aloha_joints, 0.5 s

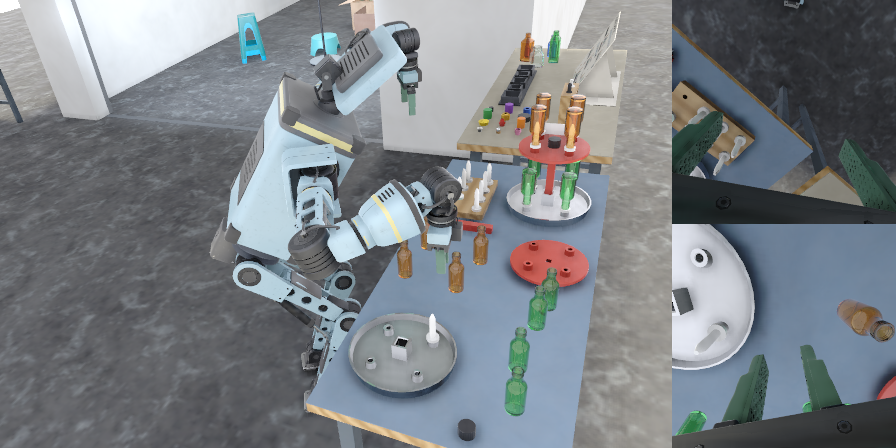R joints 122 100 -68 111 98 -108 36, 339 -553 168, 1 0 -100, 41 91 0, 32. L joints 156 37 -86 109 -57 102 -103, 408 142 292, 0 0 -100, 0 100 0, 110. Torso joints 309. Base. Camera 69 -1599 995, 3 84 -54, 99 -10 -11
[2.728, 0.638, -1.508, 1.908, -0.990, 1.783, -1.792, 1.00, 2.124, 1.754, -1.194, 1.942, 1.702, -1.882, 0.631, 0.29, 0.309, 0.000, 0.000, 0.000]

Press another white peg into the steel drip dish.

[2.727, 0.638, -1.508, 1.908, -0.990, 1.782, -1.793, 1.00, 2.087, 1.465, -1.128, 2.042, 1.741, -1.901, 0.885, 0.29, 0.309, 0.000, 0.000, 0.000]
